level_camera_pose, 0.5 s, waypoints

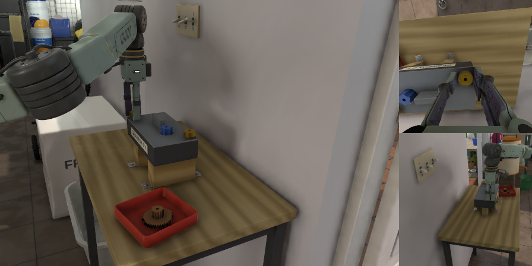R -173 295 868, 0 100 0, -38 0 92, 35. Camera 1214, 1 38 93, 100 -3 0
R457574467500600500462500592035

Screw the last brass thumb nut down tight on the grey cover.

R457574467500600500435500576018
